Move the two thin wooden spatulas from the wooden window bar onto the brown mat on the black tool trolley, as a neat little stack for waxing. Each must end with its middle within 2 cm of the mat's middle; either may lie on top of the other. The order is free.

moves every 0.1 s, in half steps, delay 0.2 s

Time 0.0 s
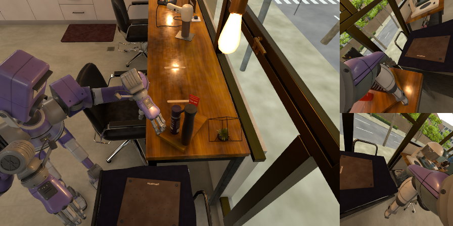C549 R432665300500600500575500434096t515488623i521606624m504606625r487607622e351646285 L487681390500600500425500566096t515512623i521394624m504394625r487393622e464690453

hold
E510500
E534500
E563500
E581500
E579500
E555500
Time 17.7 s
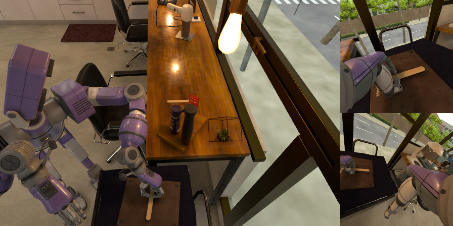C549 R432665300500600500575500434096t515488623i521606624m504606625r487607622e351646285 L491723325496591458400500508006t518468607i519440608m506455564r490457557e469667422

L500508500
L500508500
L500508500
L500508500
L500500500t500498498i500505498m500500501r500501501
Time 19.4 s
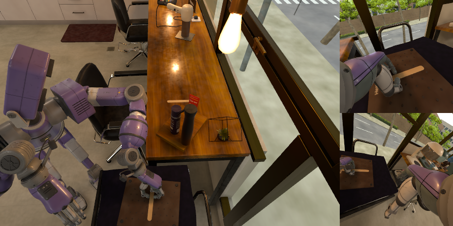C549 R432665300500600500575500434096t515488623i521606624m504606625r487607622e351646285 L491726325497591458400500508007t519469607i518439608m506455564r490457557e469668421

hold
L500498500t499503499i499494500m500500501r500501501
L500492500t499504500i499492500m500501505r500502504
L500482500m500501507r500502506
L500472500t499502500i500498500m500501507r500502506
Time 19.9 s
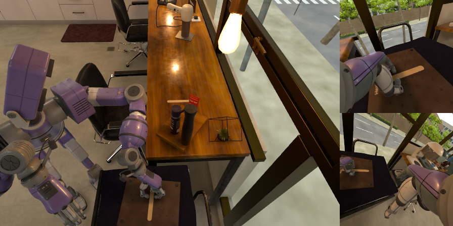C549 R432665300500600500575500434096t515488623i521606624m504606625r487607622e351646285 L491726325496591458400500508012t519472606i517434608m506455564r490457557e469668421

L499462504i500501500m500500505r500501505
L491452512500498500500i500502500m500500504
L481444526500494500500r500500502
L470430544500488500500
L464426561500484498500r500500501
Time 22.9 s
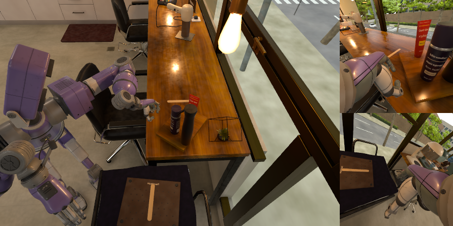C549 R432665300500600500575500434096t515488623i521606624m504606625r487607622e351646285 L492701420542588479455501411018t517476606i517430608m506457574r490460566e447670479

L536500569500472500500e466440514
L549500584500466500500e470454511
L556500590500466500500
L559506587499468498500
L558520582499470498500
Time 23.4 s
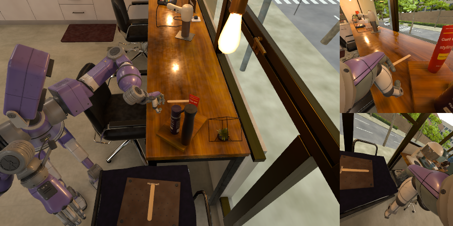C549 R432665300500600500575500434096t515488623i521606624m504606625r487607622e351646285 L501702437546588489476501403018t517476606i517430608m506457574r490460566e440657483

L556536580500474498500
L548548565500480498500
L539550551500484498500
L527544533500490500500
L517532523502494500500
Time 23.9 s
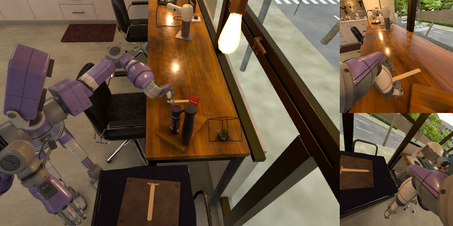C549 R432665300500600500575500434096t515488623i521606624m504606625r487607622e351646285 L515707457548588500499500400018t517476606i517430608m506457574r490460566e439658483

L508518510e506516500
L503504503e499510504
hold
hold
L500516498
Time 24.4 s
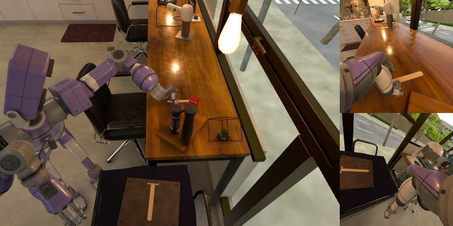C549 R432665300500600500575500434096t515488623i521606624m504606625r487607622e351646285 L520715464548588503506500400018t517476606i517430608m506457574r490460566e442662483

L500532498
L500530498
L500516500
L500508500
hold
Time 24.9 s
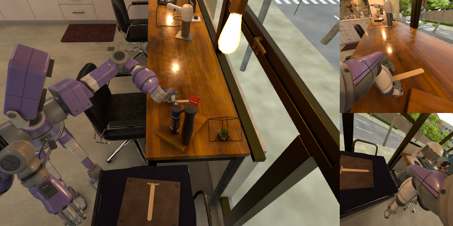C549 R432665300500600500575500434096t515488623i521606624m504606625r487607622e351646285 L521720464548588503506501400018t517476606i517430608m506457574r490460566e443664483

hold
L500506500t499500501
Lt500498500i501503500
Lt500495500i501505500
hold
L500506500500500500500i500505500
Li500504501
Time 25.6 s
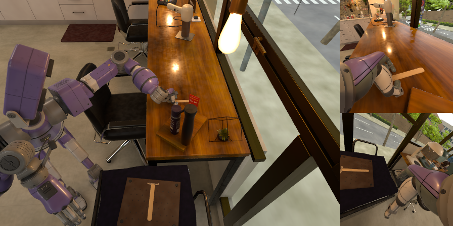C549 R432665300500600500575500434096t515488623i521606624m504606625r487607622e351646285 L520720464548588503506500400015t518475606i518433607m506457574r490460566e443664483

Lt499498501i500504501
Lt499498501i500504501
Lt500497500i501505500
Lt500496500i501505500
Lt500496500i501505500
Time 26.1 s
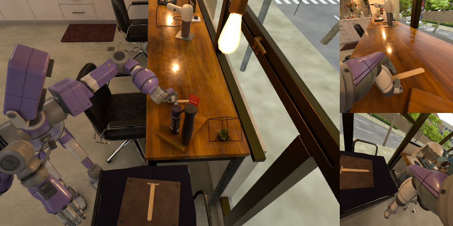C549 R432665300500600500575500434096t515488623i521606624m504606625r487607622e351646285 L520720464549587504506500400008t518471606i518438608m506457574r490460566e442664483

Lt500499499i500502499
Lt499496498i500504497m500500498r500500498
Lt500493496i501507495m500500497r500500497
Lm500500497
L500504500m500500497r500500497
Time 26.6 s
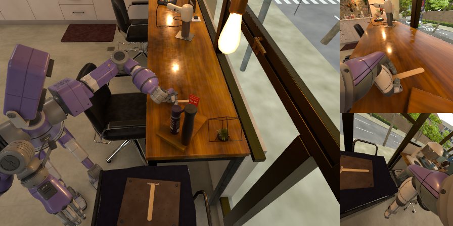C549 R432665300500600500575500434096t515488623i521606624m504606625r487607622e351646285 L520720464549587503506500400006t518469606i518440608m506457573r490460565e442664483

L500498500m500500497r500500497
L500490500m500500497
L500480500t500495497i501507496m500500497r500500497
L500474502t499497498i500505498m500500497
L500472502t499498498i500504498m500500497r500499498
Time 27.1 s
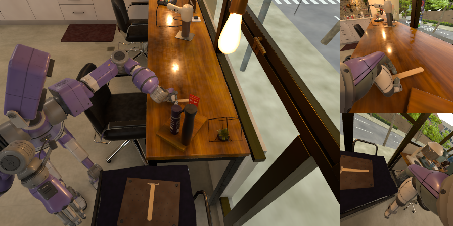C549 R432665300500600500575500434096t515488623i521606624m504606625r487607622e351646285 L520719463548588503506500400005t518468607i519440608m506456568r490460561e442664483

L500474500m500499498
L500484500r500498499
hold
hold
hold
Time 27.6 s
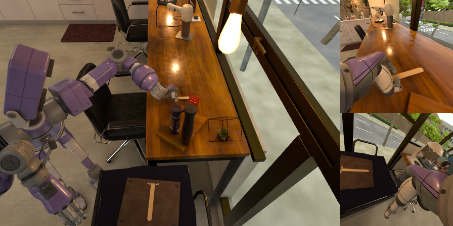C549 R432665300500600500575500434096t515488623i521606624m504606625r487607622e351646285 L520713464548588503506500400006t518468607i518440608m506456565r490458558e441662483

L490474498
L479446495
L465420493
L453410490
L440410485i501505497e459446506
L430420476t499497498i501506497m500500499e449422498
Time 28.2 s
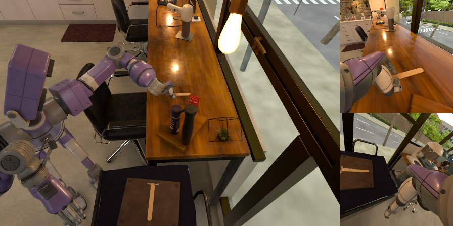C549 R432665300500600500575500434096t515488623i521606624m504606625r487607622e351646285 L516703463548587503506500400006t518468607i518440608m506456565r490458558e438657484

L416450465t499496498i501507497r500499499e444410486
L407476450500502502500t499495497m500500498e442408477
L411494436500510502500t500494497i502508496r500499498e452430478
L418500426498520501500t500494496i502509495e466460487
L429502414498528501500
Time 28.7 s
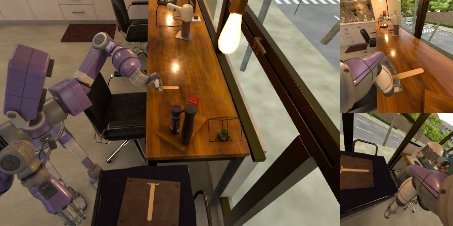C549 R432665300500600500575500434096t515488623i521606624m504606625r487607622e351646285 L496686455549587503506501400006t518468607i518440608m506456564r490457557e425637483

L445502408498534501500m500499500
L459502399498538501500
L474502399498540500500
L486502400498540500500
L494502402498540501500
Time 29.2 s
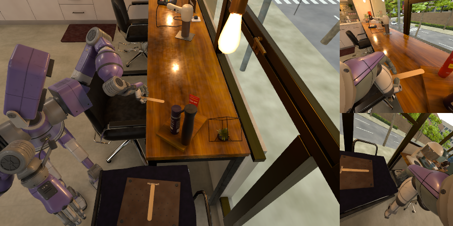C549 R432665300500600500575500434096t515488623i521606624m504606625r487607622e351646285 L479686432548587490480500402006t518468607i519440608m506455563r490457556e423631478

L501502405498540501500
L507502407498540500500e537498466
L511500408496542499500e535500468
L515500409496542501500e531498468
L516500413498540500500
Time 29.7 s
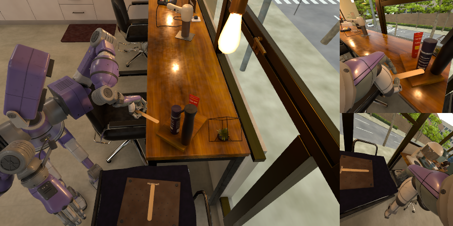C549 R432665300500600500575500434096t515488623i521606624m504606625r487607622e351646285 L477686407543587474448500415006t518468607i519440608m506455563r490457556e432627468

L519502414498540500500
L522500413496542499500
L524500411496542499500
L527500410496540499500
L527500410498540500500
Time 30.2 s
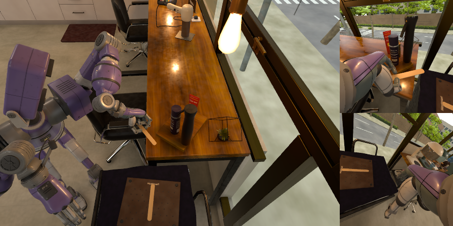C549 R432665300500600500575500434096t515488623i521606624m504606625r487607622e351646285 L481686383530586460421499439006t518468607i519440608m506455563r490457556e439626458

L530500406499540498500
L530500404497540497500e537520458
L532502397496542499500e545530453
L532510399496538499500e548536450
L526534403496534499500e549540444
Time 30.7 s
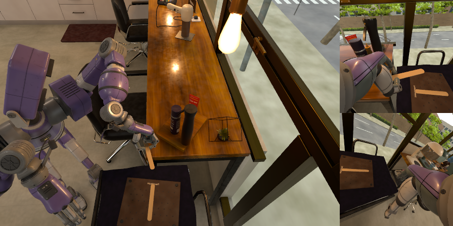C549 R432665300500600500575500434096t515488623i521606624m504606625r487607622e351646285 L486686361516586452405500468006t518468607i519440608m506455563r490457556e446627447

L520562412496528499500e549550442
L514584427498522500500e549562446
L508594442498516500500e545568453
L503594453496512499500e541572461
L500582465e530560470
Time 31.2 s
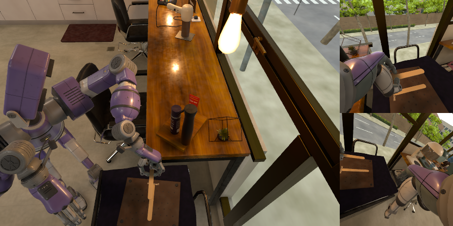C549 R432665300500600500575500434096t515488623i521606624m504606625r487607622e351646285 L492697334500586448400500499006t518468607i519440608m506455563r490457556e458638432

L498568475498502500500e519544472
L496548483t501495496i501507496e513534481
L496526491t501497498i501505498e509524490
L500510498t500498498i500504498r500501501
Lm500501501
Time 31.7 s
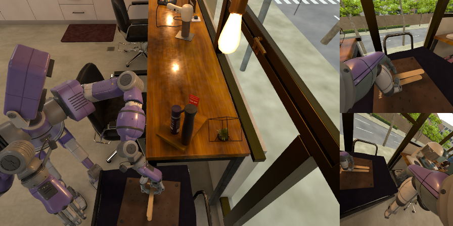C549 R432665300500600500575500434096t515488623i521606624m504606625r487607622e351646285 L492717325498585447400500505006t518468607i519440608m506455563r490457556e465652423

Lr500501502
L500504500m500501502
L500514500
L500524502
L500526500
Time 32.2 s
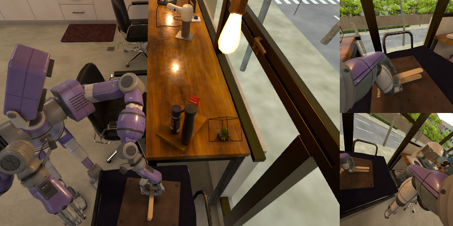C549 R432665300500600500575500434096t515488623i521606624m504606625r487607622e351646285 L492718325498585447400500504006t518468607i518440608m506456564r490458557e466653422

L500522500
L500518500
L500512500e505518503
hold
hold
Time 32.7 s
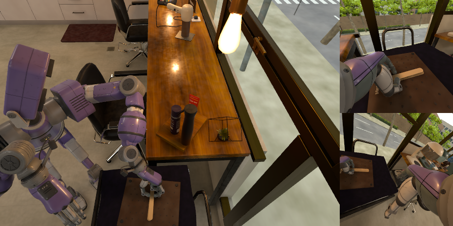C549 R432665300500600500575500434096t515488623i521606624m504606625r487607622e351646285 L492724325498585447400500504006t518468607i518440608m506456565r490458558e467656421

hold
L500500500
Lt500499499i501504498
Li500501500
Lt500501500i500499500
Lt500502500i500498500
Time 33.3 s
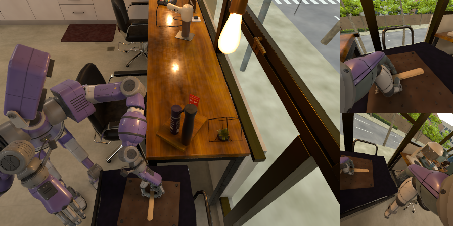C549 R432665300500600500575500434096t515488623i521606624m504606625r487607622e351646285 L492725325498585447400500505006t519468607i518440608m506456565r490458558e467658422

Lt500503501i500498500
Lt499503500i499495500m500501503r500501503
Lm500501506r500501505
Li500498499m500500506r500502506
L500498500t500501500i500498499m500500505r500501505
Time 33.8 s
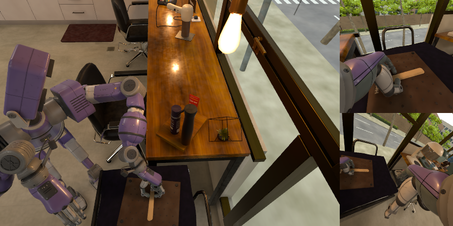C549 R432665300500600500575500434096t515488623i521606624m504606625r487607622e351646285 L492725325498585447400500504009t518471607i518437609m506456566r490458558e467658422

L500492500t499504500i499496499m500500504
L500484500i499496500r500500502
L500474500
L500464502t500502500i500498500
L492450508t499507500i499493500
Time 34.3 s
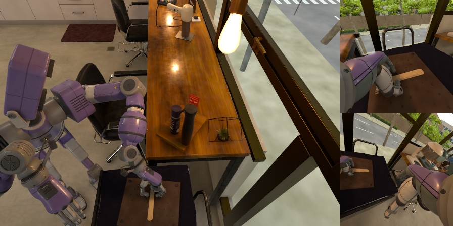C549 R432665300500600500575500434096t515488623i521606624m504606625r487607622e351646285 L492723325498585447400500504016t517475606i517431608m506457574r490460565e467657422

L485436517t498511505i498488505
L474430531t498515512i498484513
L464432545t499515516i499486516
L456440553t499518513i500484512
L451450556t503519506i501485504
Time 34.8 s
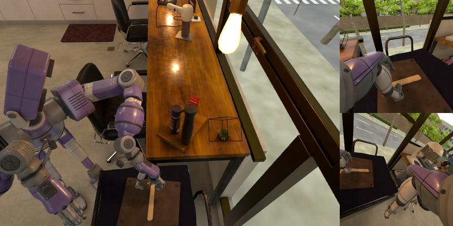C549 R432665300500600500575500434096t515488623i521606624m504606625r487607622e351646285 L489709329498585447400500504033t515486612i515419614m506457574r490460566e465650428

L451462556t502515501i501487500
L459474549t500509498i500492498
L470486538t498504499
L479494526
L489498512i500499500
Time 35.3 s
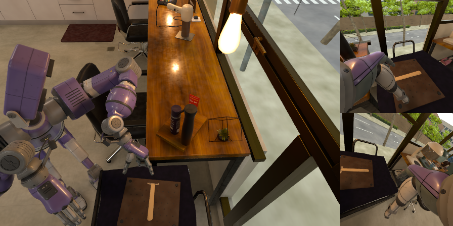C549 R432665300500600500575500434096t515488623i521606624m504606625r487607622e351646285 L477697343498585447400501504069t517511624i515396624m506457574r490460566e460646444

hold
hold
hold
hold
hold
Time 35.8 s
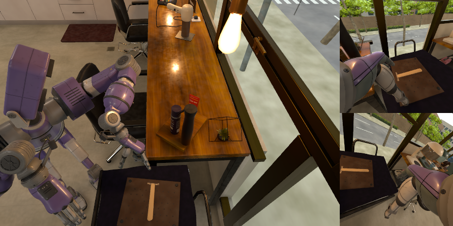C549 R432665300500600500575500434096t515488623i521606624m504606625r487607622e351646285 L474696346498585447400500504072t515513623i515394624m506457574r490460566e460646447

hold
hold
hold
hold
hold
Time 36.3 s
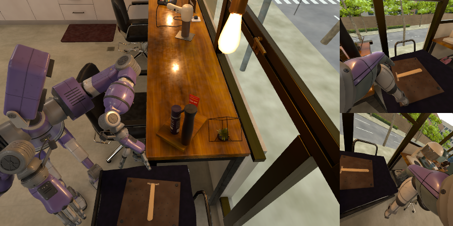C549 R432665300500600500575500434096t515488623i521606624m504606625r487607622e351646285 L474696346498585447400500505072t515513623i515394624m506457574r490460566e460646447

hold
